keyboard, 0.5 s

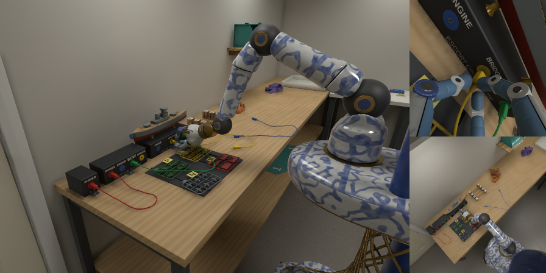R -116 474 1017, -72 50 48, 28 -43 86, 13, tips 0 -17 145, 7 4 145, -15 9 146. Base. Camera 514, 0 41 91, 100 0 0

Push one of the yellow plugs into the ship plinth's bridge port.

> d3 f1 s1 x7 thumb 0 5 0 index 3 2 0 middle 5 -4 0
